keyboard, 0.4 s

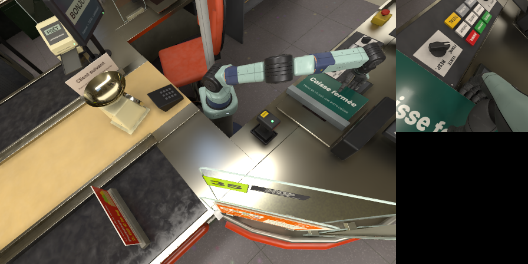R 585 927 651, -29 93 -24, 72 38 59, 59, tips 15 10 125, 21 84 125, 4 84 125, -13 85 122, -28 87 109. Camera 949, -15 89 44, 99 16 0

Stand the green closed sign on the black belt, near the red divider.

> a15 f8 s12 k3 j4
